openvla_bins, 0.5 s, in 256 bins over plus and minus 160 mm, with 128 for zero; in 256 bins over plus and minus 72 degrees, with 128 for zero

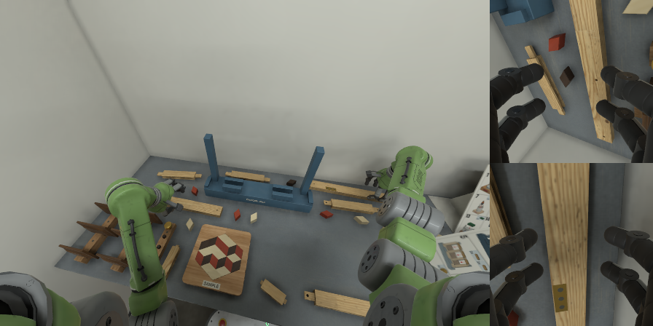R 606 131 800, 4 58 82, 25 -80 55, 58, tips 18 -37 147, 18 37 147, -18 36 147, -18 -36 147. L -271 130 645, 1 19 98, -42 89 -17, 50, tips 18 33 147, 18 -32 147, -18 -33 146, -18 33 147. Base. Head 0 45. Camera 712, 0 -71 -71

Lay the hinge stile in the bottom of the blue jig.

127 144 145 128 128 128 118 128 128 128 128 128 128 128 128 128 128 128 128 128 128 128 128 128 128 101 128 128 128 128 128 128 128 128 128 128 128 128 128 128 128 128 128
